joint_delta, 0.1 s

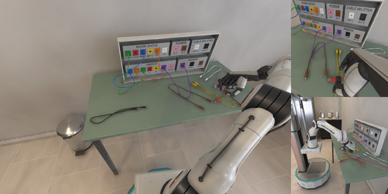R joints 55 44 55 5 110 -96, 542 -401 65, -17 44 -88, 97 22 -8, 12, tips 24 43 155, 24 91 157, 9 62 105, -14 57 94, -31 55 85. Torso joints 313. Base. Camera 23 146 583, 71 -7 -70, -10 -100 0

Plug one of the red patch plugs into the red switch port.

R513537460494547428501t500501500i500499500m500500500r500500500l501500500 B500500500
